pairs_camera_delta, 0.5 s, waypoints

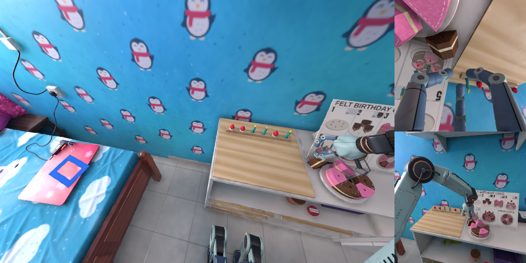R 555 85 596, -11 25 96, -93 -37 -1, 29, tips 0 -24 145, 19 10 145, -19 11 145. Base. Camera 615, 0 -64 -77

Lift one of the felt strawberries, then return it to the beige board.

position x=-90 y=-54 z=+45 rotation rx=+5.7 ry=+3.9 rz=+3.9 grip=+9 thumb thumb_x=+0 thumb_y=-3 thumb_z=+1 index index_x=+5 index_y=+3 index_z=+2 middle middle_x=-4 middle_y=+3 middle_z=+2 | base forward=+0 left=+0 turn_left=+0.0
